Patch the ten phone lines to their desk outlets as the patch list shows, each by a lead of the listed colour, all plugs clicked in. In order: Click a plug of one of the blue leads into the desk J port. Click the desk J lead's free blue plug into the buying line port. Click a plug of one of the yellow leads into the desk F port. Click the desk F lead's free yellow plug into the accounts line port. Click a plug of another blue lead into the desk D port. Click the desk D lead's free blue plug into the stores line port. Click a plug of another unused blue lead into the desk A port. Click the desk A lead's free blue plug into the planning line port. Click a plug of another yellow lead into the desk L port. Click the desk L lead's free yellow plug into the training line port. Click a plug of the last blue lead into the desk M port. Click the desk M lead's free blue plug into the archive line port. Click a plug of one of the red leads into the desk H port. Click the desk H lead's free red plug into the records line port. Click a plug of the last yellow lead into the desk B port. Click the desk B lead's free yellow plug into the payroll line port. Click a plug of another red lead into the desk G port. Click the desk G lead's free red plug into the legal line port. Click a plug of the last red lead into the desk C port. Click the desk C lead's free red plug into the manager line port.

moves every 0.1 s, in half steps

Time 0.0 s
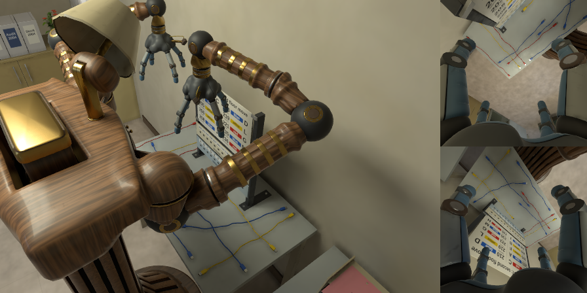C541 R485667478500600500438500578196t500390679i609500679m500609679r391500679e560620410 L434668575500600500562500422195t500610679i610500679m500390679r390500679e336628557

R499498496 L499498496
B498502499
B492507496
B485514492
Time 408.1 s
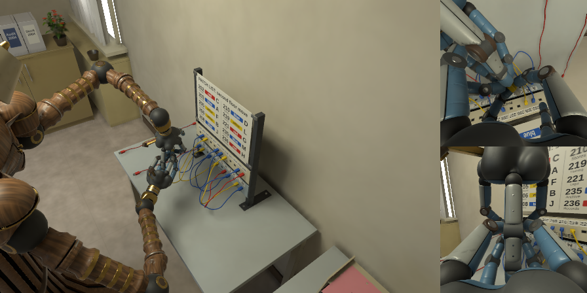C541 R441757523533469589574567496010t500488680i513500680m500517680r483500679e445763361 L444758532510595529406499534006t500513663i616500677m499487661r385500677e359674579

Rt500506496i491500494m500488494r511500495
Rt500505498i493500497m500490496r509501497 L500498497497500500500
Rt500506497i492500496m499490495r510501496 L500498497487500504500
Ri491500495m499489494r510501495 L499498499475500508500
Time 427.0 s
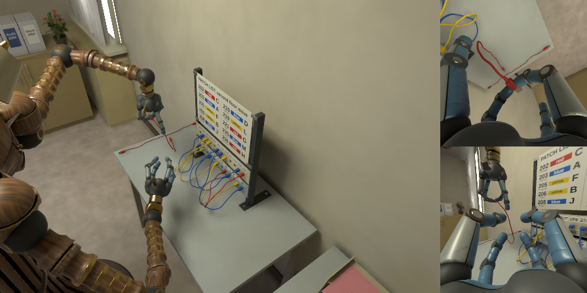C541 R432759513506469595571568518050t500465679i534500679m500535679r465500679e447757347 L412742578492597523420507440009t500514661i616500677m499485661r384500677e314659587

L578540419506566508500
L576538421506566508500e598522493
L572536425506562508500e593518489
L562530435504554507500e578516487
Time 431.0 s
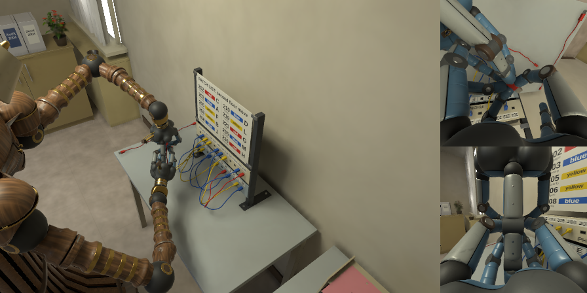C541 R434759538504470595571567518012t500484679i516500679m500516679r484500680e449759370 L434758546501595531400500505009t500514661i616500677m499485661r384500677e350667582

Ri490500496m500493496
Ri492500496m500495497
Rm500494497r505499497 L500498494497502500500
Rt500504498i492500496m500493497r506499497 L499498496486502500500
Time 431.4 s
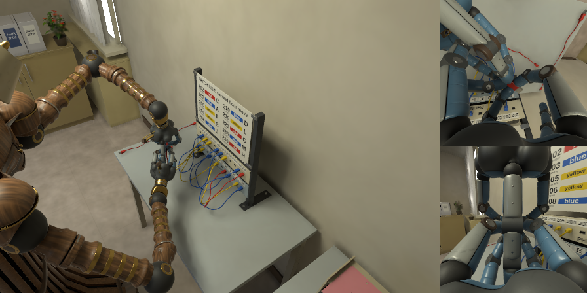C541 R434759538504469595572567518005t500488677i511500677m500513677r488500677e449759370 L434758545501596529400499506010t500514662i616500677m498485661r384500677e350667582

Rt500505497i491500495m500492496r508499496 L499498496473500501500
Rt500505497i490501494m500492495r509500495 L499498499462500501500e460540520
Rt500506497i489501494m500491495r510500495 L500498497455500500500t500494495m502510493
Rt500506497i488501493m500489494r511500494 L499496499460500500500t500498499m501503498
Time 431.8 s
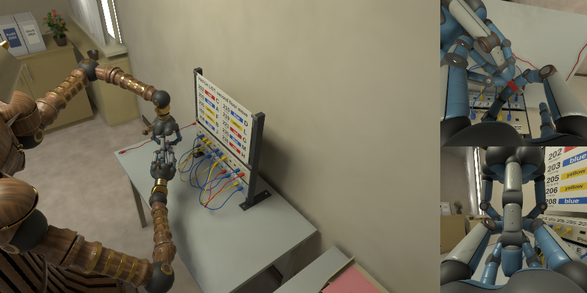C541 R434759538504469595572567518003t500490677i511499677m500512677r488500677e449759370 L434758545500600500400500505010t500514662i616500677m498485661r384500677e341676587

Rt500507496i487501492m500488493r512500493 L500498497469500500500t500501500m500499500
Rt500508495i485501491m500487492r514500492 L500498497482500501500t500501500m500499500
Rt500509495i484501491m500486491r515500491 L500494497492500500500t500502500m501498500
Rt500507496i486501492m500488492r513500492 L500482497t500502499m501498499
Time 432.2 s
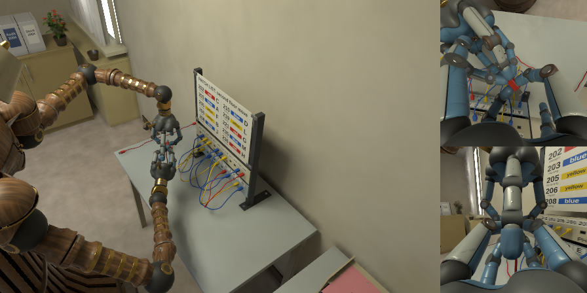C541 R434759538504469595571567518003t500490677i510500678m500512677r488500677e449759370 L435757544499599487400500506014t500517662i616500677m498483662r384500677e337682588

R500498497 L497468500t500503499m500497499
R508500494499506501500 L497440506i506500497m500498500r495500497e500468497
R518502493497514503500 L492426511501498501500t500501501i517500491m501498501r483500491e494458497
R535504490493526504500 L467464530504494501500t500501501i517500490r479500488e467476504
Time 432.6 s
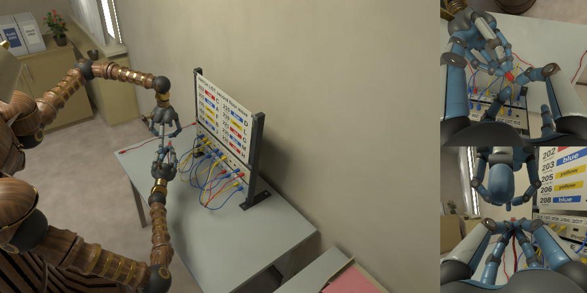C541 R438759537512471595572569512003t500490677i510500678m500512677r488500677e446762369 L433745547499599488400500504019t500519662i628500672m499481662r373500671e335676588

R548506486489534506500t500507496m500487492r514500492 L445516549506490500500i514500490m501499501r484500490e441504511
R557510486487540507500t500509495i484500490m500485491r516500491 L434546558504488501500i511500492r487500491e431518513
R566512487487546507500t500510494i482500488m500482489r518500489 L435556557504488501500i512500491r491500493
R575518484484552507500t500511493i480500487m500481488r519500488 L435560557506488500500i508500493r494500495
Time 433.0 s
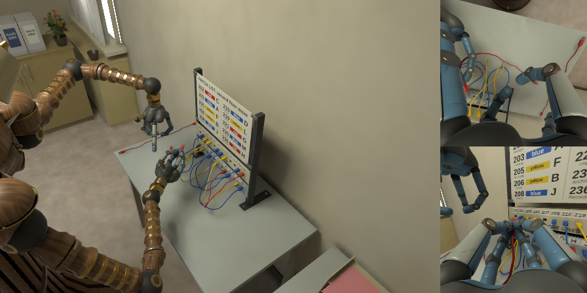C541 R453762534542482589567572483002t500490677i510500678m500512677r488500678e438771368 L419756560500600492400500495020t500520662i643500660m500480662r357500660e320678591

R582526483482556510500e482516544 L431566558506486500500i504500496r498500498
R586536482482556510500e480514554 L425572564507486501500i503500497r496500496e428530501
R576550483484546507500e475518548 L424574565507486501500e429528500
R565562483489534506500e473518538 L426570562507486501500r495500496e434530496
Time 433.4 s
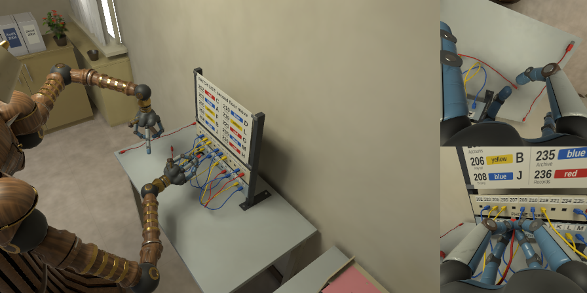C541 R471773530572495570551572453002t500490677i510500678m500512677r488499678e433775377 L403772575500600496401499485020t500520662i643500661m500480662r357500661e303685592

R559570483493528504500e477516531 L434562555507488501500i505500496r497500497e441528494
R554570486496522504500e483512528 L446550545506490500500r497500497e453522493
R545562492496516504500e487506527 L463534528506492500500i502500498r499500499
R538548499497510503500e493500527 L479518516
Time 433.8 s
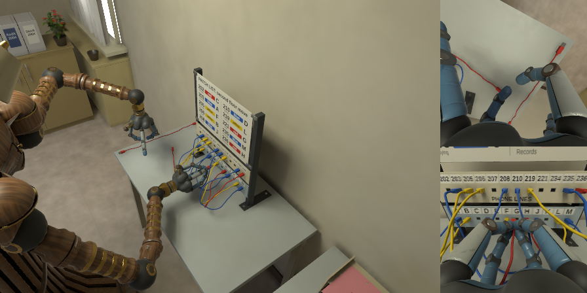C541 R483787528581499559542571443002t500490677i510500678m500512677r488499678e429777382 L393782585500600499402500478020t500520662i646500658m500480662r354500657e292689591

R534534506499506501500e500494528 L492504506
R527526513t500507496i486500491m500487492r514501492e506492528 L497498500
R523516514t500508496i485500491m500486492
R516512510t500507496i486500492m500487493r513501492
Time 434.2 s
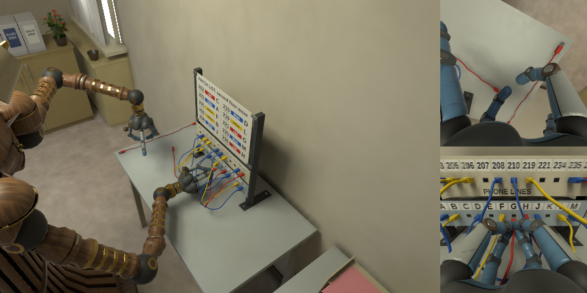C541 R489793531582500557541571442003t500491677i510500678m500512677r488500678e430776387 L393783586500600500402500478020t500520662i646500658m500480662r354500657e291690590

hold
hold
R500498497
hold
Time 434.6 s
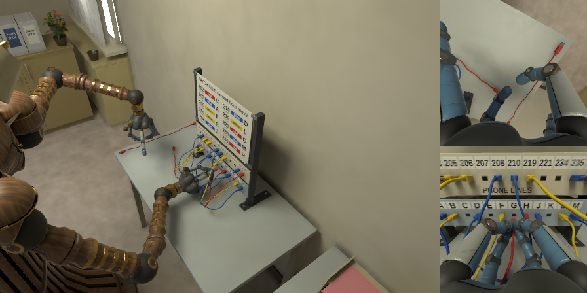C541 R489794531582500558541571442003t500490677i510500678m500512678r488499678e430776388 L393783585500600500402500478020t500520662i646500658m500480662r354500657e291690590

hold
hold
hold
hold
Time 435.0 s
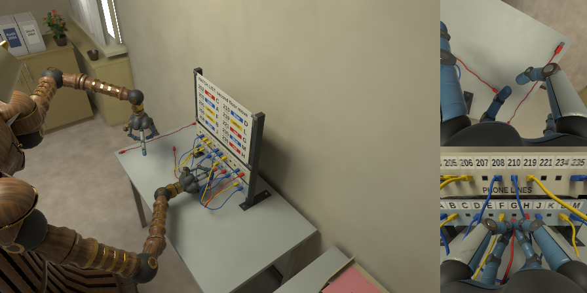C541 R489794531582500558541571442003t500490677i510500678m500512678r488499678e430776388 L393783586500600500402500478020t500520662i646500658m500480662r354500657e291690590

hold
hold
hold
hold
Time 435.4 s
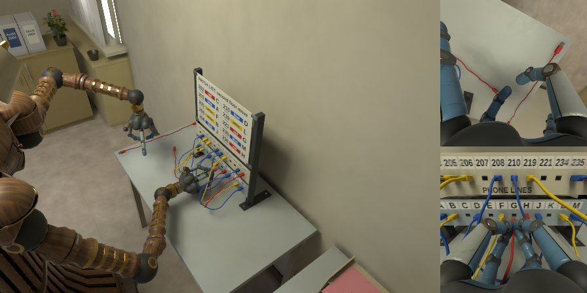C541 R489794531582500558541571442003t500490677i510500678m500512678r488499678e430776388 L393783586500600500402500478020t500520662i646500658m500480662r354500657e291690590

hold
hold
hold
R501498499499500499500
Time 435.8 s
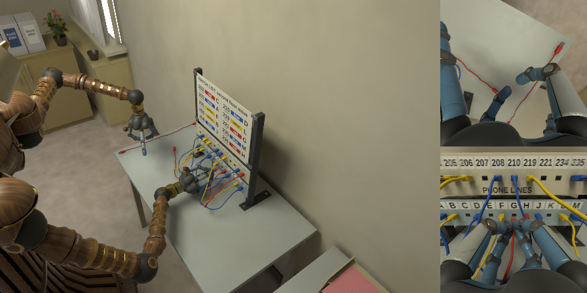C541 R490794531582500558541571442003t500490677i510500678m500512678r488499678e430776388 L393783586500600500402500478020t500520662i646500658m500480662r354500657e291690590

R504498501494502497500
R508496503490504496500
R511496506489504494500
R511498506489502494500
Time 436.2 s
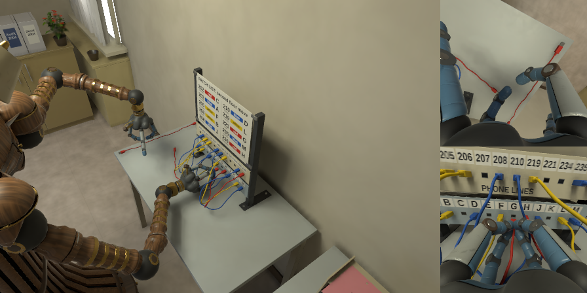C541 R491794532583501556541566437003t500490677i510500678m500512678r488499678e431775390 L393783586500600500402500478020t500520662i646500658m500480662r354500657e291690590

R510496504490502496500
R508496503
R507498504e508488514
R507498504500500500500
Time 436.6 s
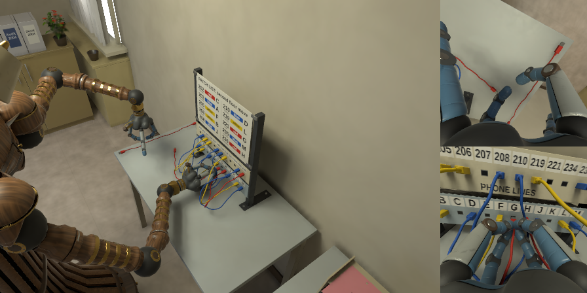C541 R494794534584502555542562434003t500490677i510500678m500512678r488499678e432773392 L393783586500600500402500478020t500520662i646500658m500480662r354500657e291690590

R507498504
R508498503
R510496504
R513496507t500509495i484500490m500484491r516500491
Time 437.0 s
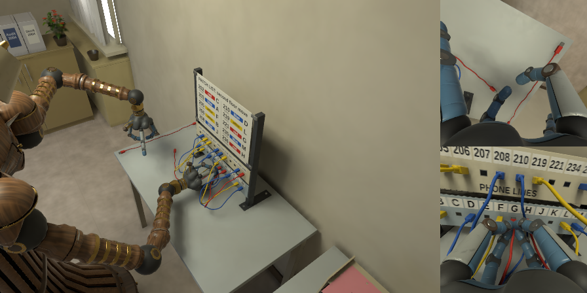C541 R496794535584502555542562434002t500490677i510500678m500512678r488500678e433772394 L393783585500600500402500478020t500520662i646500658m500480662r354500657e291690590

R517498508t500510494i482500488m500482489r518500489
R516498507t500512493i480500487m500480488r520500488
R518498507
Rm500480487r520501487
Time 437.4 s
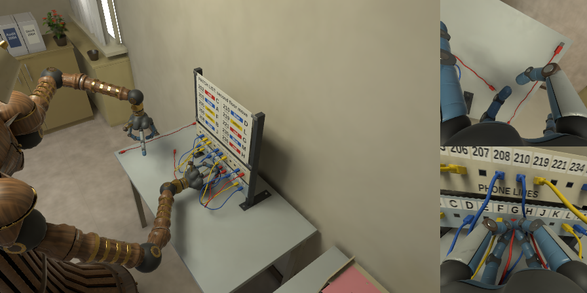C541 R497794536584502555542562433002t500491677i510500678m500512678r488500678e433771396 L393783585500600500402500478020t500520662i646500658m500480662r354500657e291690590

Ri479500487
R506498500
R503498497
R503498497
hold
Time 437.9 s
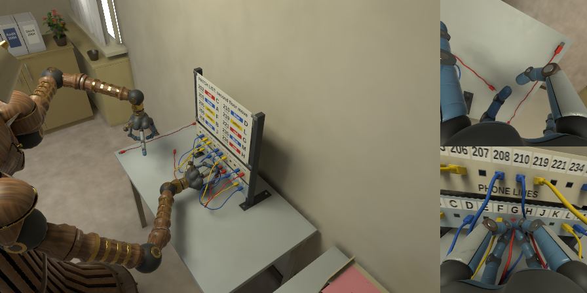C541 R497794536584502555542562434002t500491677i510500678m500512678r488500678e433771395 L393783586500600500402500478020t500520662i646500658m500480662r354500657e291690590

hold
R500498497
R499498496e506494503
Rt500510494i482500489m500483490r517501490
Rt500507495i486500491m500487492r514501492
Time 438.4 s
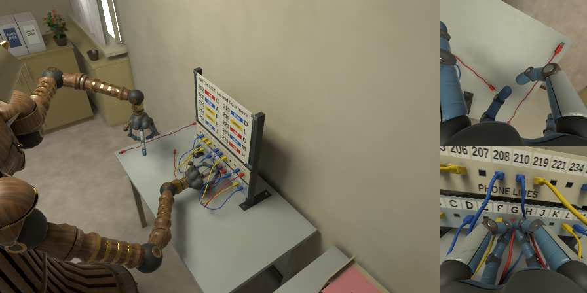C541 R497793536584502555542562434002t500491677i510500678m500512678r488499678e434771395 L393783586500600500402500478020t500520662i646500658m500480662r354500657e291690590

Rt500502497i492500494m500492494r508501494
Rt500493500i504500498m500503498r497501498
Rt500487502i512500501m500511501r489501501
R496498496t500487503i514501502m500512503r488501502
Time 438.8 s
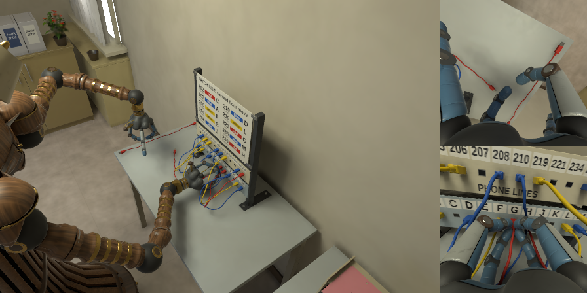C541 R497794536584502555542562434018t500480678i516500677m500518677r482500677e434771395 L393783586500600500402500478020t500520662i646500658m500480662r354500657e291690590

Ri514500503
Rt500498500i510500502m500504501r496500501
Ri507499501r499500500
hold
Ri503499501
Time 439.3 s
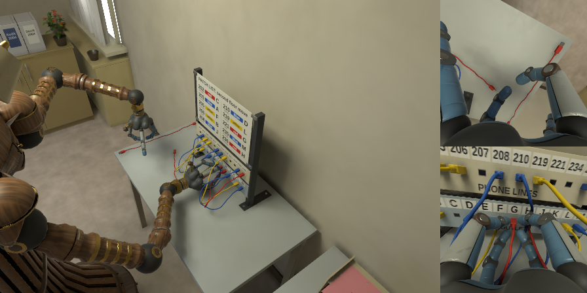C541 R497794536584502555542562434028t500476679i527501679m500523678r476500679e434771395 L393783586500600500402500478020t500520662i646500658m500480662r354500657e291690590

Ri502499501m500501500
Ri501499501
Ri500499501
R496498496t500496500i503498501m500505501r496500500 L500498497
R489496489t500495500i504498500m500506501 L513498499500504500500
R476494479 L531498500500508500500
R458492466i503499500e489518472 L562500503500516500500
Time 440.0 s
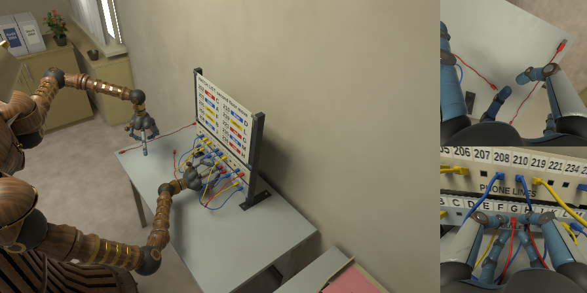C541 R494793534584502555542562433037t500472679i529499679m500529679r473500679e432773392 L396783586500600500402500481020t500520662i646500658m500480662r354500657e294690591

R442488456i502500500m500500499e486522460 L588504508501524499500
R434476453i499501500m500499500e483524458 L602524525501522499500
R431458453i498501500m500499500e483520460 L602548542501516501500
R431438453e486516463 L585566554
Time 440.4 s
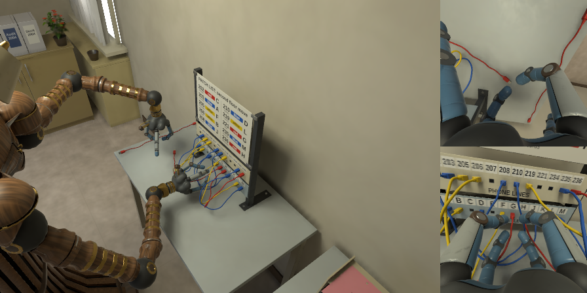C541 R480788525583503555542562434038t500472679i530500679m500529679r472500679e429778382 L417789591499600499400499496020t500520662i646500658m500480662r354500657e316695592

R432420455e492510469 L565574554503502497500
R435402458i499500500e499504479 L541574541
R441390458t500497500i502500500m500503500r497500500e504498484 L524568524
R448388448503496497500t500494500i506500500m500507500r493500500e510494473 L510552510
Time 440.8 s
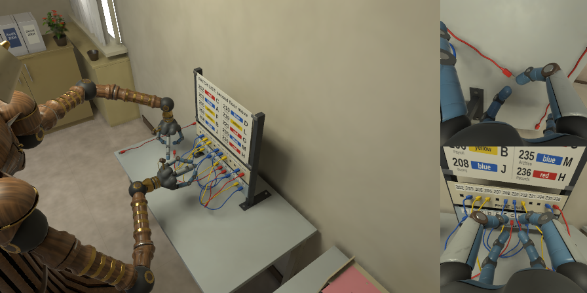C541 R465768516583503555542562434039t500471679i529500679m500529679r472500679e428779375 L428805600499600499400499498020t500520662i646500658m500480662r354500657e329706589

R455400438507490496500m500506500e518486453 L501536501
R473438434510484496500e535470425 L499518499
R493476434513480496500e537462398
R501496434514478494500e525462387
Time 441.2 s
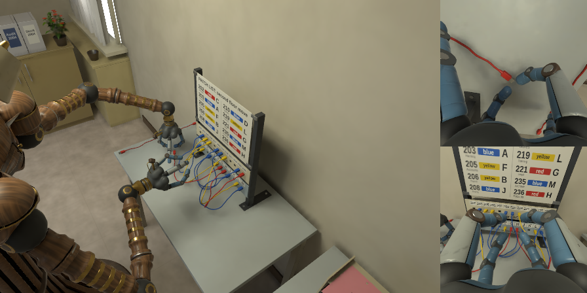C541 R458754502576497565551565443049t500466679i535500679m500534679r465500679e434774358 L429810601500600500400500497020t500520662i646500658m500480662r354500657e330709589

R501502434514476494500
R503506429514472494500
R504510425516470496500
R506514421517468494500e486448373
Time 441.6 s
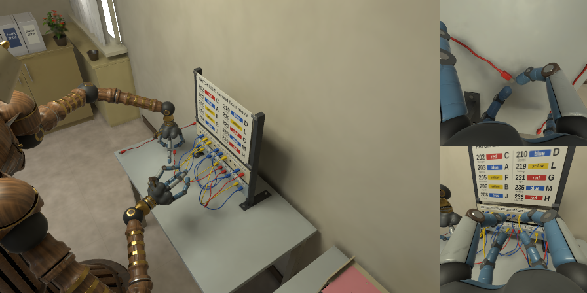C541 R458754488562486577563568462050t500466679i535500679m500535679r465500679e434765331 L429810601500600500400500497020t500520662i646500658m500480662r354500657e329709589

R506516424516468493500
R506516429513472496500
R506516435513474496500e480460426
R506514441511474494500
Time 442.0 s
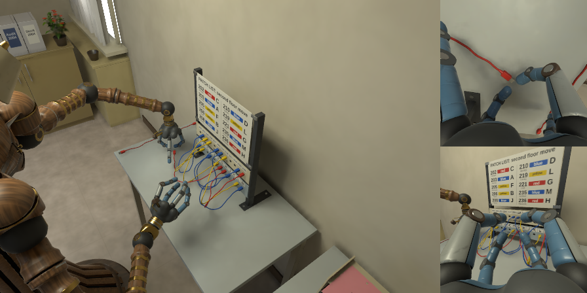C541 R458757473544475586571568484050t500466679i535500679m500535679r465500679e427756309 L429810601500600500400500497020t500520662i646500658m500480662r354500657e329709589

R506514452510478496500
R503510463507484499500
hold
R500500494501496499500
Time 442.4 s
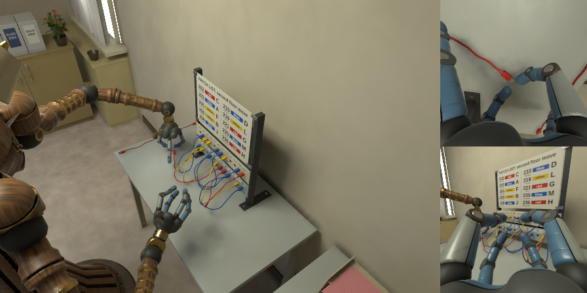C541 R459759465533470589573568495050t500466679i535500679m500535679r465500679e431746304 L429810601500600500400500497020t500520662i646500658m500480662r354500657e329709589

hold
hold
hold
L500500497
L506508494500498500500
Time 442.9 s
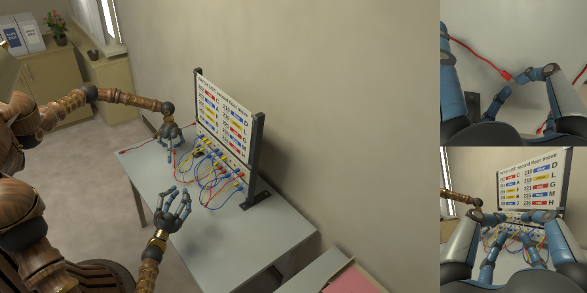C541 R459759465532469589574567496050t500466679i535500679m500535679r465500679e432745304 L429810601500600500400500497020t500520662i646500658m500480662r354500657e330709589

L511518492500496500500
L513526490
L511528492500496500500
L507524493
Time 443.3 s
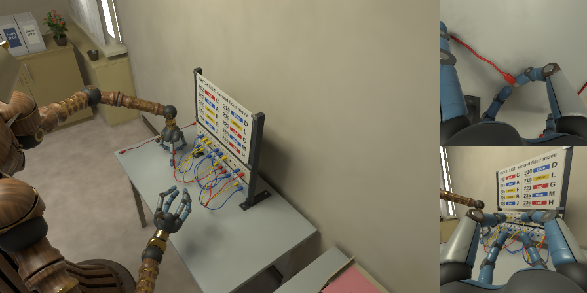C541 R459759465532469589574567496050t500466679i535500679m500535679r465500679e432745304 L432816599500600500400500495020t500520662i646500658m500480662r354500657e333713587

L503518494
L499514499
L499512499t500498501m500502501
L499506499t500496501m500504501
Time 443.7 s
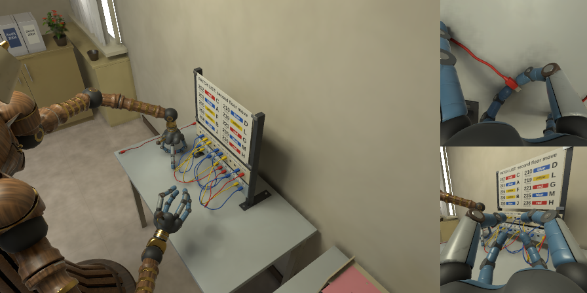C541 R458759465532469589574567496050t500466679i535500679m500535679r465500679e432745304 L432820599500600500400500494019t500519662i646500658m500481662r354500657e334715586

Lt500496501m500504501
Lt500495500m500505500
R499500499 L499504499t500500499m500501500
Lt500497497i497500502m500505496r503500503
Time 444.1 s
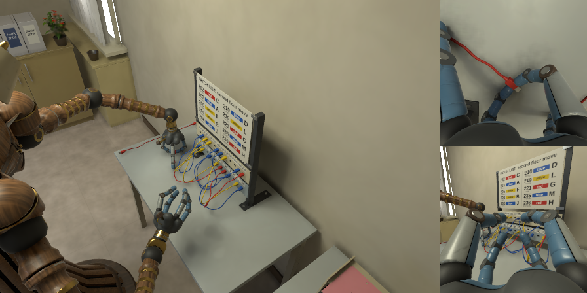C541 R458759465532469589574567497050t500466679i535500679m500535679r465500679e432745304 L433820599500600500400500494012t500516662i646500658m500484662r354500657e334715586

Lt500494495i493500506m500510492r507500506
Lt500491494i492500506m500513490r507500506
Li492500506r508500506
Li492500506r508500506
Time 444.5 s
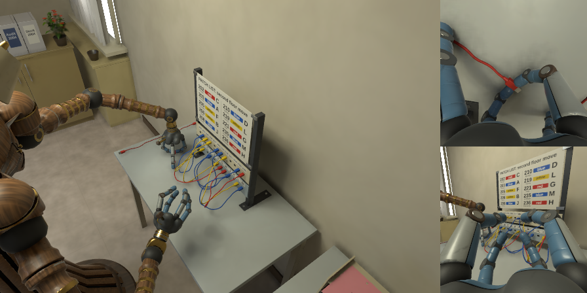C541 R458759465532469589574567496050t500466679i535500679m500535679r465500679e432745304 L432820599500600500400500494009t500514661i640500662m500485661r360500662e334715586

L499498499i492500506r508500506
L497490497r508500506e510490501
L497480497i492500506r508500506
L496464496i492500505r508500506
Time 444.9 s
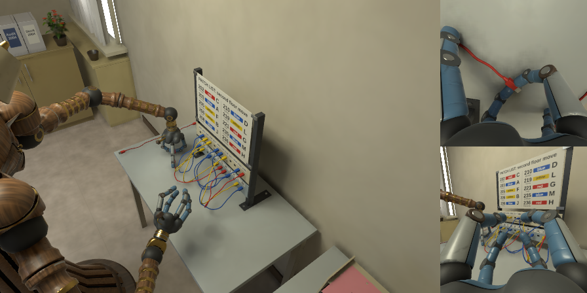C541 R459759465532469589574567496050t500466679i535500679m500535679r465500679e432745304 L432817599500600500400500494009t500514661i632500668m500485661r367500668e334713587

L490450493i492500505r508500505
L483428486i492500505r507500504
L472408477i492500505e472448514
L456402465i491500504r505500503e455440514
